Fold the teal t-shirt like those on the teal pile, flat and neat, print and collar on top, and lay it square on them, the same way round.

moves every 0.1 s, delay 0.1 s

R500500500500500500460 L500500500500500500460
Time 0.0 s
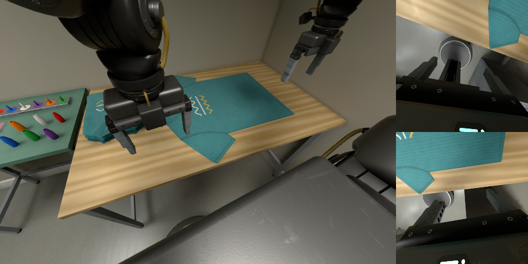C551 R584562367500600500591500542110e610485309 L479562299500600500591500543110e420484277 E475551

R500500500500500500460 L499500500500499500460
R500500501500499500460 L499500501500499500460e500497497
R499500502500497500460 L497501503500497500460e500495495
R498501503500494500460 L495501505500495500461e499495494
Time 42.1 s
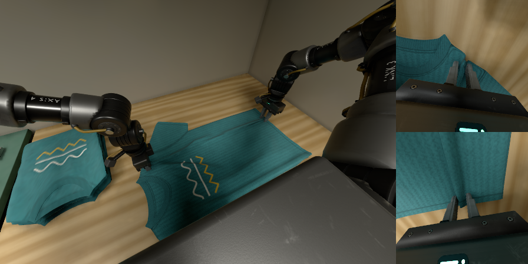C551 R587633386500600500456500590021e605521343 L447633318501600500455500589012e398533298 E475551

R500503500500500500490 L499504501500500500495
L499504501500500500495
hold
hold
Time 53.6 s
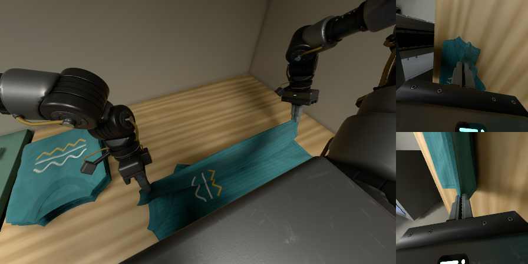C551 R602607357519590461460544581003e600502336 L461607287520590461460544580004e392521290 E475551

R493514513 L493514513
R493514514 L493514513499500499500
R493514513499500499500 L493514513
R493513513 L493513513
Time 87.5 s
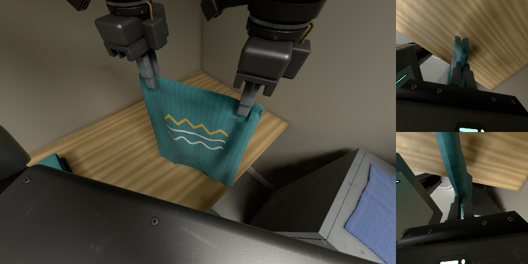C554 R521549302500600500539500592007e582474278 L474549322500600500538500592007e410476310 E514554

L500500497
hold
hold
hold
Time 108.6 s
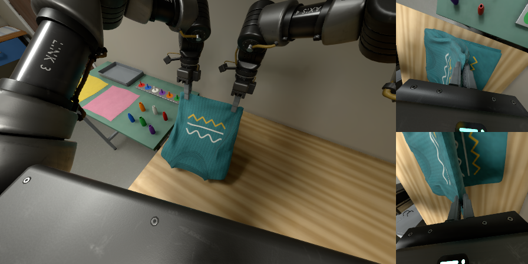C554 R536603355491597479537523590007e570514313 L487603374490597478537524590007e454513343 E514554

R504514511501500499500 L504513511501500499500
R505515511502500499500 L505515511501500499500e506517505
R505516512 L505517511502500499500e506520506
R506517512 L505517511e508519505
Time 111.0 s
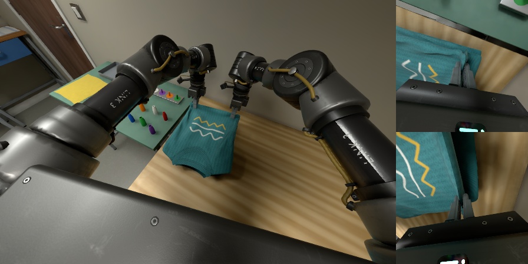C554 R544635375494599486538515591007e557546320 L495635394494599486537515592007e473548346 E514554

hold
hold
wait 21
R501500500501500499500 L501500501
R501501501501501499500 L501501502501501500500
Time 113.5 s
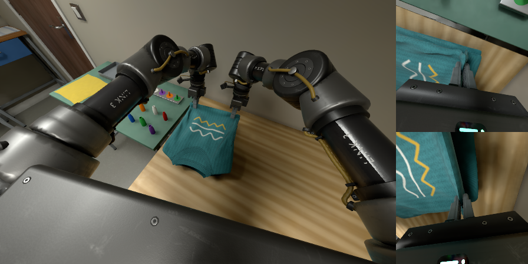C554 R544635375494599487538515591007e557546320 L495635394494599486537515592007e473548346 E514554

R501501502501501499500 L502502503502501500500
R500502502502501499500 L502502505502501499500
R501502503503501499500 L502502505502501499500
R501502503 L501502505502501499500
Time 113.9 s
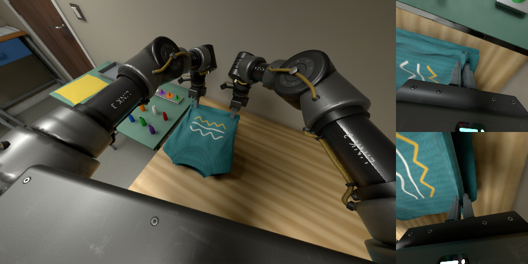C554 R544635376495599489540512591007e558546320 L496636396495599488539513591007e474549345 E514554

R501502502502501500500 L502502504502501499500
L501501503502501499500
hold
R501500500500500499500
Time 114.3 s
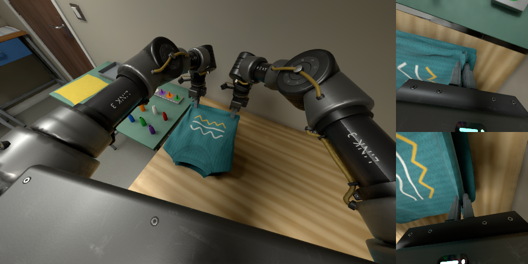C554 R544636376495599491541510591007e559546320 L496637397496599491540510591007e473549346 E514554

L500500501
hold
hold
hold
hold
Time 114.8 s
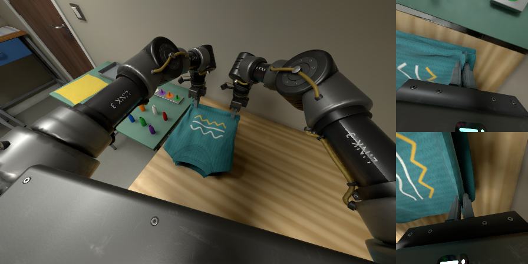C554 R545636376496599491541510591007e559546320 L497637397496599491540510591007e473549346 E514554

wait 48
R500500500501500500538 L501500500500500500538
R500500500500500500500
L500500500
R500500500500500500500
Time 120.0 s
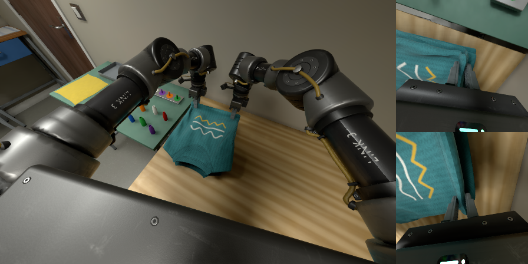C554 R545636376496599491541510591025e559546320 L497637397496599490540510591023e473550346 E514554

hold
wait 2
R500500500
hold
R500500501 L500499501
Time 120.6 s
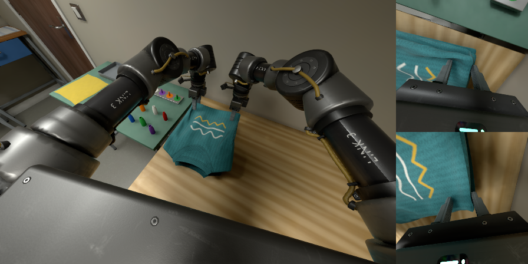C554 R545636377496600491541510591045e559546320 L497637397496599491540510591045e473549346 E514554

R501499502501500500500 L501499502501500500500
R501498503502500499500 L502499503502500499500
R502497504503500499500 L502498504503500499500
R502497504503500499500e501504500 L502497505503500499500
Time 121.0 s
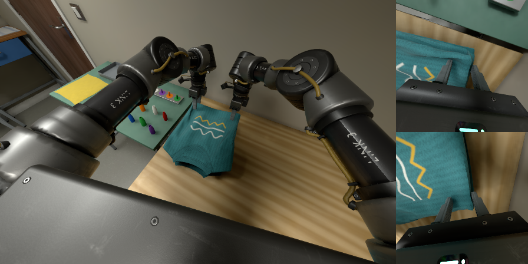C554 R545636378497600494541507591045e559545320 L497637398497600493541508591045e472549346 E514554

R502498505503500499500e500505500 L502497505503500499500
R502499504502500499500 L502498505502500499500
R502498504502500499500 L501498504502500499500
R501498503501500499500 L501499502
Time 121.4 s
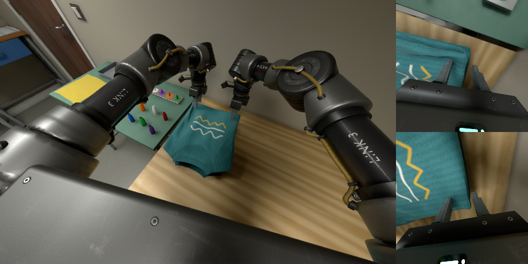C554 R546635379498600497541504591045e559547320 L498636400498600496541505591045e472548346 E514554

hold
hold
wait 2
R500498499 L500497499
R500494499 L499493499
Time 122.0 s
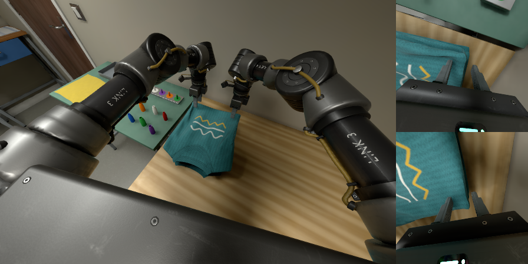C554 R546635380499600497541503591045e558547320 L498636401498600497541504591045e471548346 E514554

R500486498 L499486499
R499479497 L499479497
R498473495 L499473495
R497470491 L497470491
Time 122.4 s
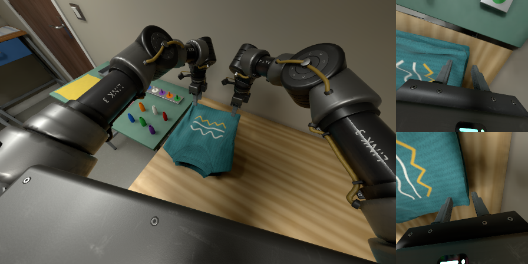C555 R546628379499600497541503591045e561540320 L498629400498600497541503591045e468540347 E514554

R495469486 L495469487
R494469482 L493469482
R492472478 L492472478
R491474476500499500500 L491474475500499500500
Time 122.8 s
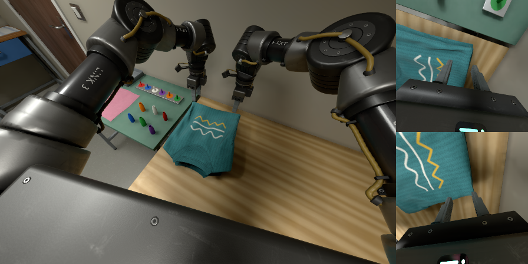C554 R544617374499600498541503591045e566531318 L496618395498600497541503591045e461530347 E514554

R490478475 L490477474
R490481475e514479492 L489481474
R489484474e512481492 L489484473
R489485473500499500500 L489485472500499500500
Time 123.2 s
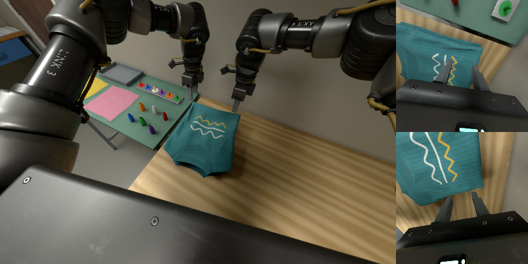C554 R540608364499600498541502591045e574521315 L492608385498600498540503592045e448519347 E514554

R489486472 L488486471
R488487471500499500500 L488487470
R487490470 L487489469500499499500
R487491470501499499500 L486491469
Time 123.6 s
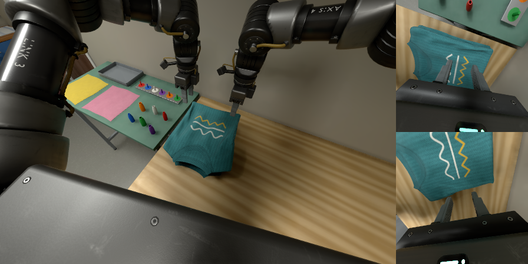C554 R535602353499600499540502592045e579515312 L487602372499600498539502592045e437513345 E514554

R488493473 L488493472501499500500
R490496476 L490495476
R493499483500500500500 L494498483500500500500
R496500491e500496498 L496500490
